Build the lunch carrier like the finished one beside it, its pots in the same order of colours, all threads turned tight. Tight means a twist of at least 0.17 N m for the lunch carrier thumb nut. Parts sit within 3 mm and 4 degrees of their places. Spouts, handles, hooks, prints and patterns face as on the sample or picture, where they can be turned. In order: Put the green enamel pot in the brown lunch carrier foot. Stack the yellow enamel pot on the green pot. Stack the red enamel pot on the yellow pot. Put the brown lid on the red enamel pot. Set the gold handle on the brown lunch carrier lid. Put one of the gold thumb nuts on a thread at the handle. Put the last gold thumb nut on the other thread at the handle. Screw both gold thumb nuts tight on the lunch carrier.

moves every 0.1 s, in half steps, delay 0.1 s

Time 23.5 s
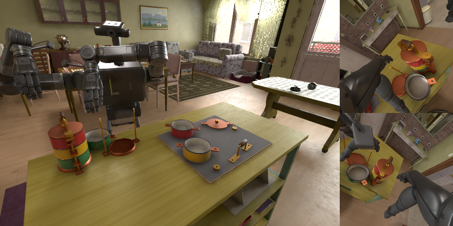C525 R363559416500600500556500417096t515488623i521606624m504606625r487607622l472604602e297563458 L413577421500600500470500595096t515532611i521375612m504374612r487374609l470379588e483527467

L491538506
L495540505e493528484
L499542504e497528485
L500542502500498500500e494526487
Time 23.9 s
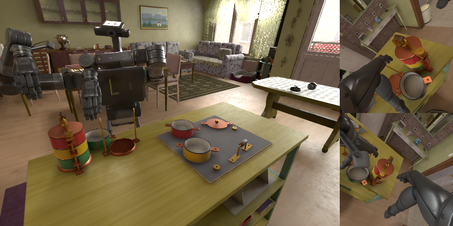C525 R363559416500600500556500417096t515488623i521606624m504606625r487607622l472604602e297563458 L410586422500600500470500595096t515532611i521375611m504374612r487374609l470379588e481531464

L502542502
L502542502
L502542502e501536484
L502542502e501548482
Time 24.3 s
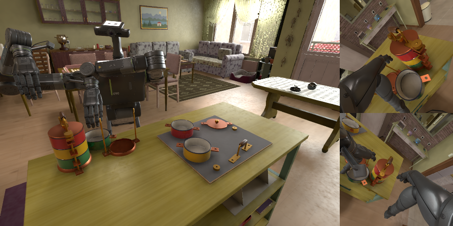C525 R363559416500600500556500417096t515488623i521606624m504606625r487607622l472604602e297563458 L410595422500600500469500595096t515532611i521375611m504374612r487374609l470379588e480536462

L502542502e499546484
L502542502e497546485
L502542502e499552486
L502540502e503558486
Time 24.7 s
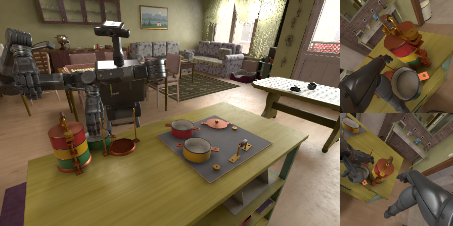C525 R363559416500600500556500417096t515488623i521606624m504606625r487607622l472604602e297563458 L410604422500600500469500595096t515532611i521375611m504374612r487374609l470379588e481545459

L499540504e500546490
L502534502e498542491
L502520502e501536494
Le499528496
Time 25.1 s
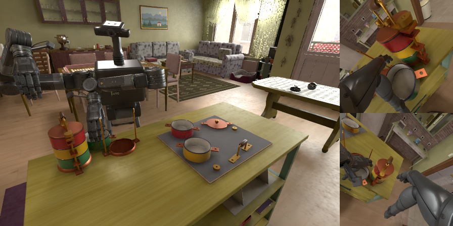C525 R363559416500600500556500417096t515488623i521606624m504606625r487607622l472604602e297563458 L410612421500600500469500595096t515532611i521375611m504374612r487374609l470379588e481555456

hold
hold
L500498502
hold
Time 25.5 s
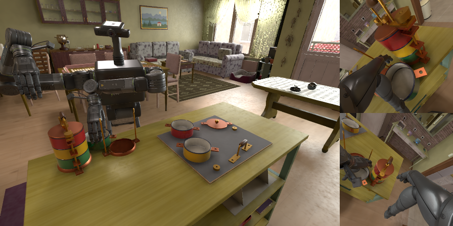C525 R363559416500600500556500417096t515488623i521606624m504606625r487607622l472604602e297563458 L410613422500600500469500595096t515532611i521375611m504374612r487374609l470379588e482559456

hold
L504498503
hold
hold
hold
